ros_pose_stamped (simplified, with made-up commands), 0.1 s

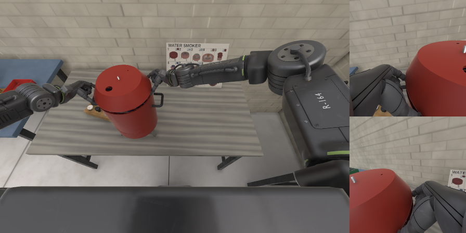R 565 118 353, -17 73 -66, 97 24 2, 59, tips 9 -10 103, 10 87 104, 5 37 61, -8 34 54, -18 33 49. L 510 338 349, 16 -53 -83, -97 -25 -3, 53, tips 18 7 103, 15 -79 107, 5 -37 63, -8 -33 56, -18 -33 50. Base. Head 0 59. Camera 123 1 816, 51 0 -86, 0 -100 0
right_pose: {position: {x: 0.5647, y: 0.1183, z: 0.3529}, orientation: {x: -0.559, y: -0.720, z: -0.259, w: 0.319}}
right_gripper: {position: 0.0591}
right_thumb: {thumb_x: 0.0090, thumb_y: -0.0098, thumb_z: 0.1027}
right_index: {index_x: 0.0101, index_y: 0.0872, index_z: 0.1041}
right_middle: {middle_x: 0.0050, middle_y: 0.0365, middle_z: 0.0607}
right_ring: {ring_x: -0.0080, ring_y: 0.0340, ring_z: 0.0542}
right_little: {little_x: -0.0181, little_y: 0.0329, little_z: 0.0490}
left_pose: {position: {x: 0.5097, y: 0.3383, z: 0.3485}, orientation: {x: 0.754, y: -0.589, z: 0.239, w: 0.167}}
left_gripper: {position: 0.0528}
left_thumb: {thumb_x: 0.0177, thumb_y: 0.0073, thumb_z: 0.1027}
left_index: {index_x: 0.0151, index_y: -0.0793, index_z: 0.1066}
left_middle: {middle_x: 0.0049, middle_y: -0.0369, middle_z: 0.0627}
left_ring: {ring_x: -0.0084, ring_y: -0.0334, ring_z: 0.0561}
left_little: {little_x: -0.0181, little_y: -0.0331, little_z: 0.0499}
base: {forward: 0.0000, left: 0.0000, turn_left: 0.000}
head: {pan: 0.002, tilt: 1.030}

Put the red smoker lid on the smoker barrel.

right_pose: {position: {x: 0.5650, y: 0.1177, z: 0.3544}, orientation: {x: -0.554, y: -0.715, z: -0.269, w: 0.331}}
right_gripper: {position: 0.0570}
right_thumb: {thumb_x: 0.0130, thumb_y: -0.0088, thumb_z: 0.1037}
right_index: {index_x: 0.0126, index_y: 0.0861, index_z: 0.1045}
right_middle: {middle_x: 0.0050, middle_y: 0.0366, middle_z: 0.0601}
right_little: {little_x: -0.0179, little_y: 0.0329, little_z: 0.0491}
left_pose: {position: {x: 0.5089, y: 0.3423, z: 0.3481}, orientation: {x: 0.759, y: -0.596, z: 0.216, w: 0.146}}
left_gripper: {position: 0.0491}
left_thumb: {thumb_x: 0.0166, thumb_y: 0.0056, thumb_z: 0.1030}
left_index: {index_x: 0.0161, index_y: -0.0772, index_z: 0.1066}
left_middle: {middle_x: 0.0049, middle_y: -0.0364, middle_z: 0.0627}
left_ring: {ring_x: -0.0084, ring_y: -0.0334, ring_z: 0.0560}
left_little: {little_x: -0.0180, little_y: -0.0332, little_z: 0.0499}
base: {forward: 0.0000, left: 0.0001, turn_left: 0.000}
head: {pan: -0.001, tilt: 1.031}
